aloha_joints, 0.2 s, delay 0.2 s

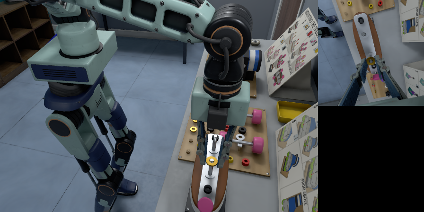R joints -107 -62 -115 76 -56 75 87, 494 -376 253, 1 0 -100, 100 -9 1, 24. Torso joints 439. Base. Camera 462 -741 684, -17 76 -63, 98 18 -4
[-1.869, -1.085, -2.006, 1.327, -0.979, 1.313, 1.525, 0.18, 0.439, 0.000, 0.000, 0.000]

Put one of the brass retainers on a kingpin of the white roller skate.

[-1.873, -1.118, -2.030, 1.346, -1.004, 1.267, 1.540, 0.00, 0.439, 0.000, 0.000, 0.000]
